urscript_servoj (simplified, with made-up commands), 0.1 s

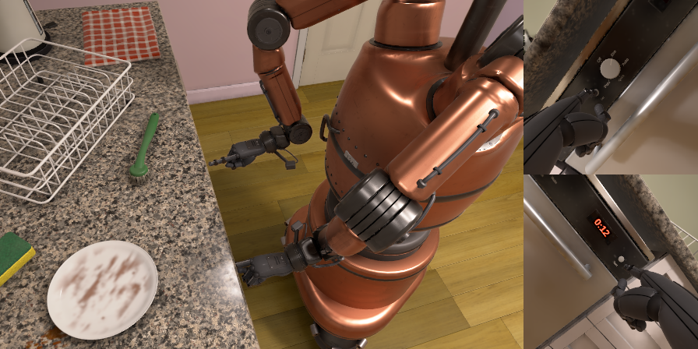R joints 19 105 -13 95 -14 -90 -14, 409 -153 622, 50 3 -87, 87 4 50, 0, tips 22 70 73, 23 121 81, 5 30 61, -8 28 56. L joints 31 101 -2 91 -19 -82 -24, 447 176 625, 50 2 -87, -87 -5 -50, 0, tips 22 -70 73, 22 -121 81, 5 -30 61, -8 -28 57. Torso joints 172. Camera 572 566 1477, -21 -61 -76, -96 26 7
right: servoj([0.3370, 1.8340, -0.2254, 1.6653, -0.2454, -1.5754, -0.2402])
right: rq_move(255)
right: set_thumb([0.022, 0.070, 0.073])
right: set_index([0.023, 0.121, 0.081])
right: set_middle([0.005, 0.030, 0.061])
right: set_ring([-0.008, 0.028, 0.056])
left: servoj([0.5412, 1.7712, -0.0322, 1.5969, -0.3345, -1.4327, -0.4161])
left: rq_move(255)
left: set_thumb([0.022, -0.070, 0.073])
left: set_index([0.022, -0.121, 0.081])
left: set_middle([0.005, -0.030, 0.061])
left: set_ring([-0.008, -0.028, 0.057])
set_torso([0.172])

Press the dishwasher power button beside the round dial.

right: servoj([0.3366, 1.8343, -0.2246, 1.6595, -0.2441, -1.5672, -0.2392])
right: set_index([0.023, 0.122, 0.080])
right: set_middle([0.005, 0.030, 0.060])
left: servoj([0.5294, 1.7655, -0.0202, 1.5634, -0.3199, -1.3898, -0.4136])
left: set_index([0.022, -0.120, 0.083])
